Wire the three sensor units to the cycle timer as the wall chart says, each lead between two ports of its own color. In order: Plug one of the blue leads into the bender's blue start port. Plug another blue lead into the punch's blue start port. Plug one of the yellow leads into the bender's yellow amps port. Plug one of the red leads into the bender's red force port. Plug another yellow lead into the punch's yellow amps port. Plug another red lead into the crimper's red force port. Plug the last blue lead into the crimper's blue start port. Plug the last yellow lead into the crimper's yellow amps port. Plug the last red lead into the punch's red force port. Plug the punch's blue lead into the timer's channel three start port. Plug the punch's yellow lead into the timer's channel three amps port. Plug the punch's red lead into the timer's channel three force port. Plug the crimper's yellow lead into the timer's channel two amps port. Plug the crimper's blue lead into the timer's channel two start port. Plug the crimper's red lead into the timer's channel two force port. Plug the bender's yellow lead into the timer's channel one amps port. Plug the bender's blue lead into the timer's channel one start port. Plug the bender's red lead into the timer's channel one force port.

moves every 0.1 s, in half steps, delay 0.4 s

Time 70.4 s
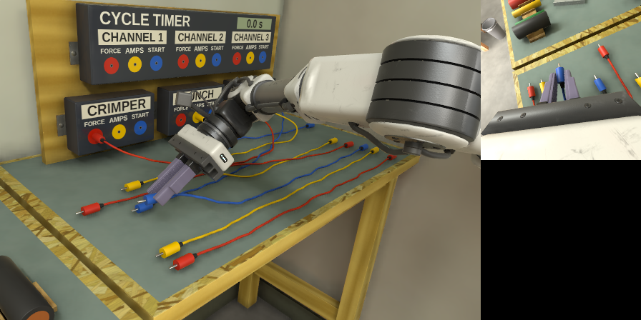C522 R479570392437564456443501582015e551512338

R487494579501536498500
R487498582501536498500
R487502582500538500500
R487504582500538500500
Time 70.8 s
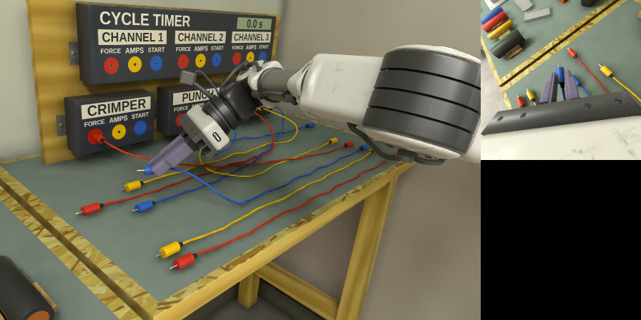C522 R476565406427564475468501595015e550514338

R487506584500536500500
R489506586500536500500
R490506584500538500500
R491504583503538500500e485510524
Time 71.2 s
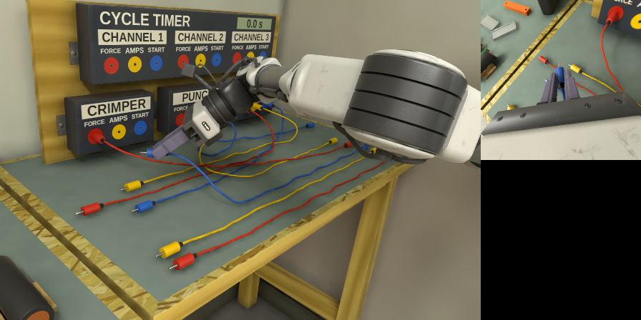C522 R473565424424564495495501600015e547515342

R490504581503538500500
R490504584500538500500
R490508581500536500500
R487510579500536500500
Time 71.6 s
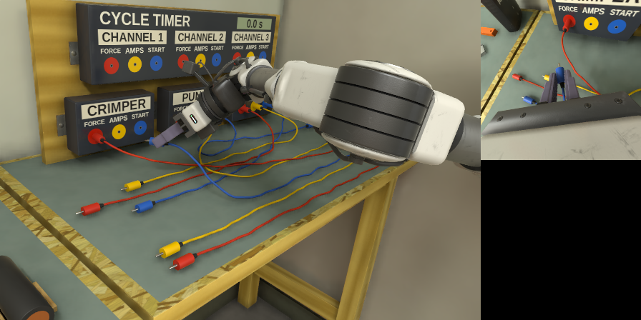C522 R471566442425565516522501598015e543519347

R479518569500536500500
R473526559500536500500
R469524545501526498500
R471516530501514498500
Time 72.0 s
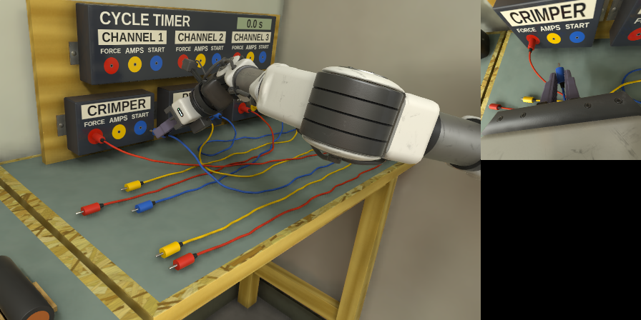C522 R468567460433565536548501588015e539522354

R481506518
R489502509
hold
hold
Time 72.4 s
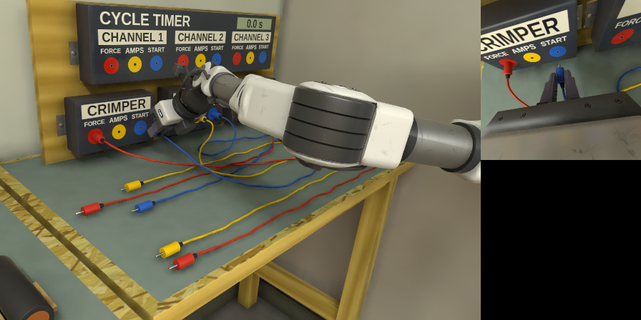C522 R462571472443565550566500575015e535527361

hold
R493500505
R486500509
R485500511
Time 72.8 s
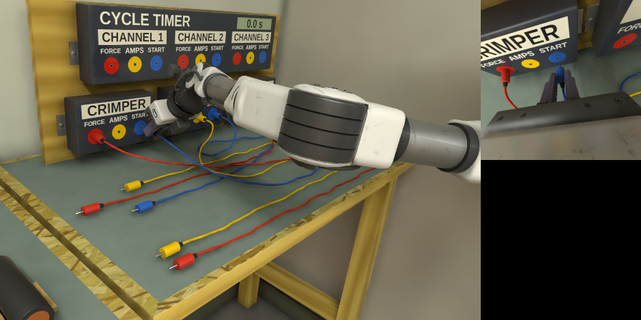C522 R460572474443565551567500574015e534529364

R487498512
R483498517500500503500
R479500518
R479500518
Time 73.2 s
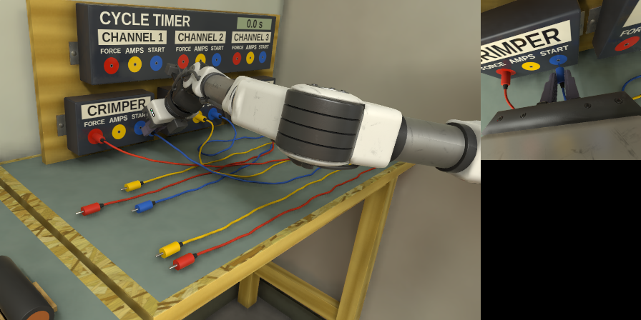C522 R458572475443565551567500575015e533529365

R480500517503500503500
R482500514
R485498511
R493498505502500504500
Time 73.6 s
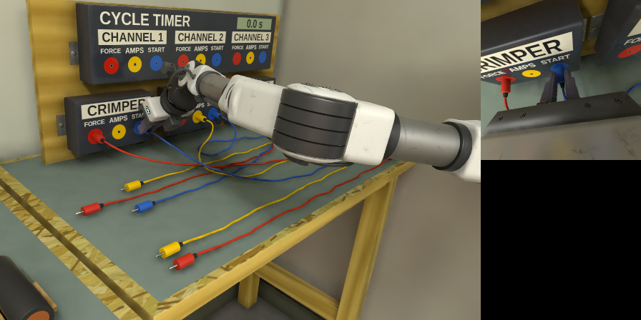C522 R455572478443565551567500574015e532530369

R498500499
R501500498502500501500
hold
hold
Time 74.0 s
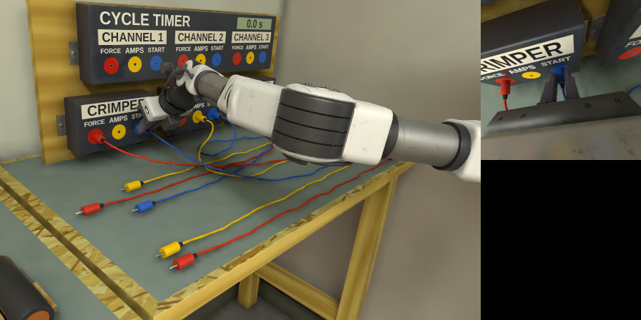C522 R455572478444565550567500574015e532530371

R500498500500500500511
hold
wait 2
R501500498
hold
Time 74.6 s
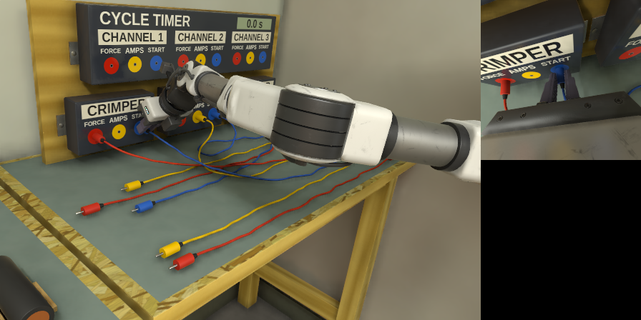C522 R455572478443565551567500575015e532530370

R503498497500500500516
R515488486e506482484
R529476470
R542466449500494500500
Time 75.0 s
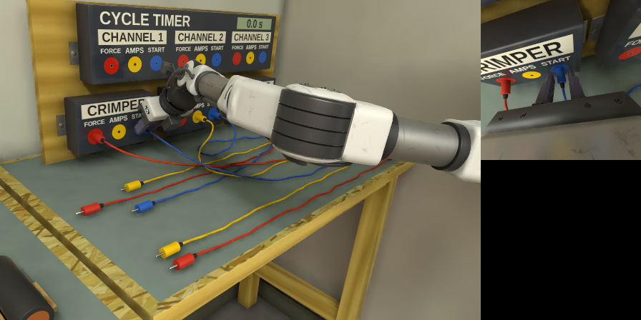C522 R455572478443565551567500575026e532530370

R548464430500484500500
R539476419500474500500
R526490419500466500500
R517496419501462498500
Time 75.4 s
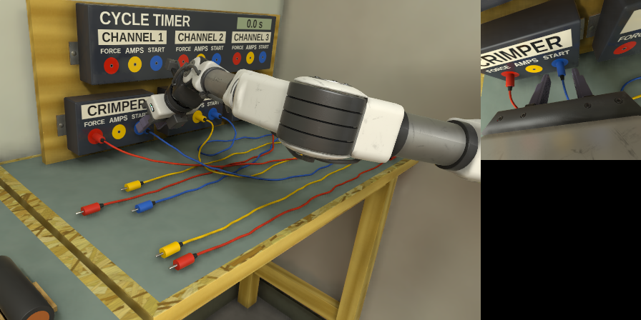C522 R460568473443565550566500575042e534527366

R516498418501462498500
R517500417500462500500
R519500418500460500500e521480473
R517498419500460500500
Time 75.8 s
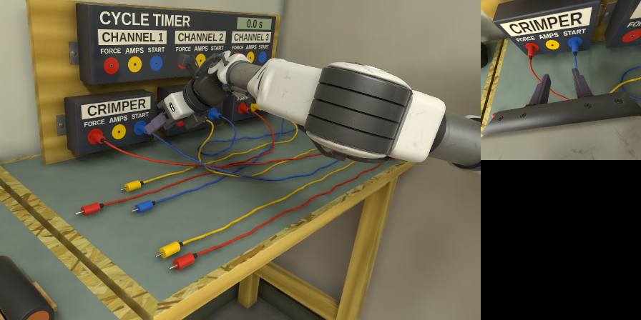C522 R467564457433564538550501587042e540520353

R517498419499462502500
R519500418500462500500
R519500418500462500500
R520500419498462499500
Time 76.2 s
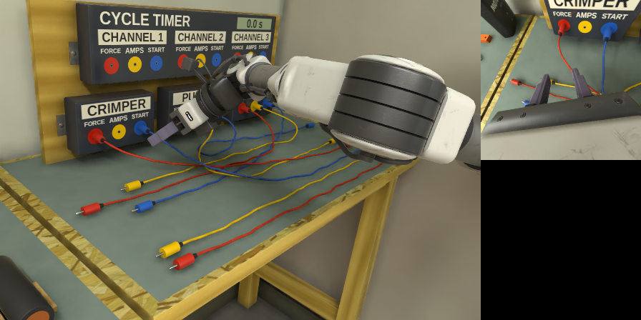C522 R471564439425564518523499597042e544517345

R520500419498462499500e516482488
R520500419500462500500e514494483
R522502421500462500500e508520478
R523506422500462500500e507528477
